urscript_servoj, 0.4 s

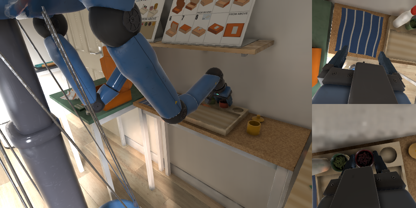R joints -4 25 78 -2 -68 3, 712 -178 55, 58 1 -82, 1 -100 0, 54. L joints -13 8 129 -7 -106 9, 516 145 170, 50 1 -86, 0 -100 -1, 94. Torso joints 670. Base. Camera -181 -608 526, 61 66 -44, 71 -70 -8
servoj([-0.0706, 0.4382, 1.3626, -0.0336, -1.1883, 0.0590]) # right
rq_move(108) # right
servoj([-0.2183, 0.1327, 2.2438, -0.1194, -1.8582, 0.1541]) # left
rq_move(0) # left
set_torso([0.670])
set_base([0.000, 0.000, 0.0000])

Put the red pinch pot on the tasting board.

servoj([-0.0705, 0.4381, 1.3608, -0.0332, -1.1864, 0.0591]) # right
rq_move(67) # right
